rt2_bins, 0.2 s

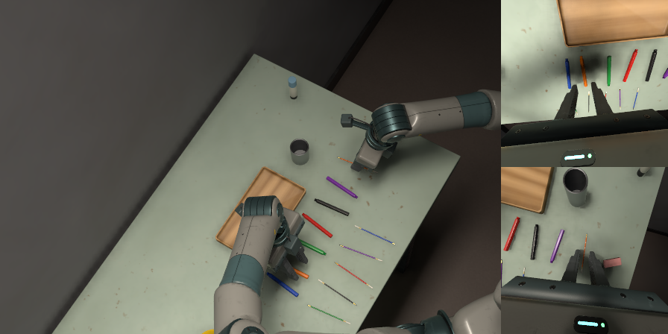R 571 179 26, 17 19 -97, 75 -66 0, 22. L 351 401 54, -18 -18 -97, 71 -71 0, 34. Camera -234 492 1871, 43 -3 -90, -26 -96 -9

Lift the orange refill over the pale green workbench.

0 128 128 125 128 128 128 210 128 128 128 128 128 128 188
